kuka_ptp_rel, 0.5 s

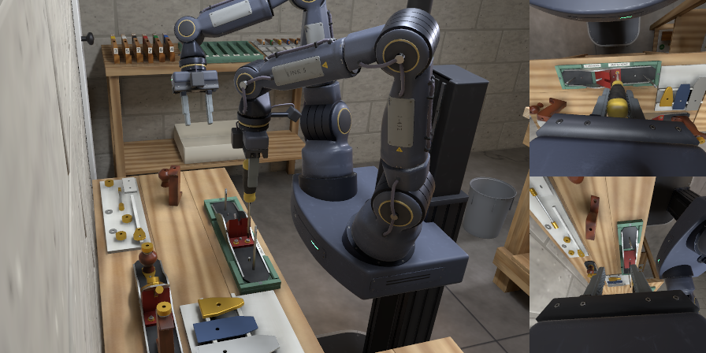R joints -33 12 -49 99 19 77 70, 403 -224 1094, 0 50 -87, -100 0 0, 46. L joints -41 19 -2 108 -16 67 -140, 337 30 1058, -1 0 -100, 13 99 0, 29. Torso joints 527. Base. Camera 651 1018 1612, -29 -83 -47, -95 30 6

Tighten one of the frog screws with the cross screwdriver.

R: PTP_REL {A1 0.04, A2 0.06, A3 0.00, A4 0.07, A5 0.04, A6 -0.09, A7 -0.08}
L: PTP_REL {A1 -8.81, A2 0.42, A3 -10.50, A4 0.08, A5 3.19, A6 -1.05, A7 53.72}
L: GRIP(0.2)
